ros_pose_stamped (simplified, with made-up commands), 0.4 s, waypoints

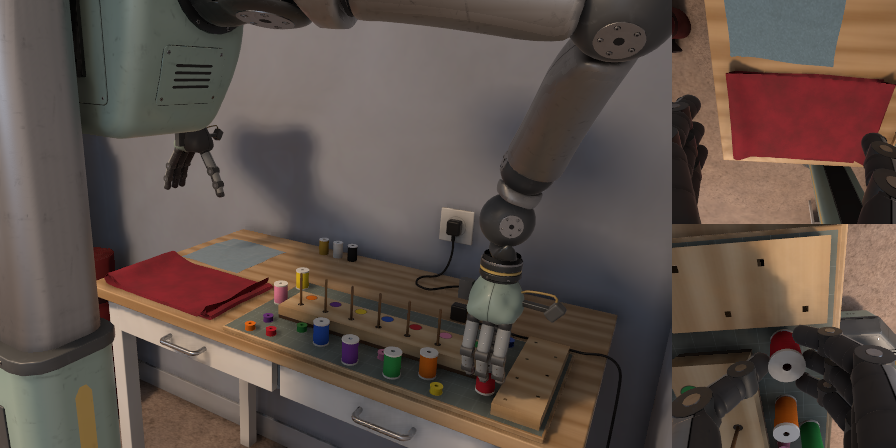R 338 -450 64, 0 0 -100, -100 -2 0, 25, tips 0 -20 144, 23 16 146, 0 22 147, -23 16 146. L 480 318 213, 0 0 -100, 0 -100 0, 126, tips 0 76 145, 23 -74 147, 0 -74 147, -23 -74 147. Base. Camera -423 -632 501, 82 50 -28, 53 -85 3
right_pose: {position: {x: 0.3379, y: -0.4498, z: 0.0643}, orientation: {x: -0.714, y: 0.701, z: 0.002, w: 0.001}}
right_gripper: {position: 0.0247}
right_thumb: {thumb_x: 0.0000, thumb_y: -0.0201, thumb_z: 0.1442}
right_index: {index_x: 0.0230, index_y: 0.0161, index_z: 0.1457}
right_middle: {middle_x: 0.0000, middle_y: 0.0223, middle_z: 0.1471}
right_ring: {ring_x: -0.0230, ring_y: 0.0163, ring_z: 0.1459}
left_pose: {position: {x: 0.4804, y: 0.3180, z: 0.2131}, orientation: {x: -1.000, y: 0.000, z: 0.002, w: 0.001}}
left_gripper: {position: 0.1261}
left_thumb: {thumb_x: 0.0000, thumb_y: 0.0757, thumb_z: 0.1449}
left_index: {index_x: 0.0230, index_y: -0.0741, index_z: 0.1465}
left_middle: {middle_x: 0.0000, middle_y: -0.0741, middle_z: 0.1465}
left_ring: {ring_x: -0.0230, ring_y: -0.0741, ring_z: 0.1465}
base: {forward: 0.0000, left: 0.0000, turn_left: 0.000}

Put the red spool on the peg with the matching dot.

right_pose: {position: {x: 0.3464, y: -0.4176, z: 0.1320}, orientation: {x: -0.713, y: 0.701, z: -0.002, w: -0.002}}
right_gripper: {position: 0.0102}
right_thumb: {thumb_x: 0.0000, thumb_y: -0.0169, thumb_z: 0.1430}
right_index: {index_x: 0.0230, index_y: 0.0146, index_z: 0.1456}
right_middle: {middle_x: 0.0000, middle_y: 0.0137, middle_z: 0.1450}
right_ring: {ring_x: -0.0230, ring_y: 0.0160, ring_z: 0.1460}
left_pose: {position: {x: 0.4802, y: 0.3185, z: 0.2131}, orientation: {x: -1.000, y: 0.000, z: 0.001, w: 0.000}}
base: {forward: 0.0006, left: 0.0003, turn_left: 0.000}
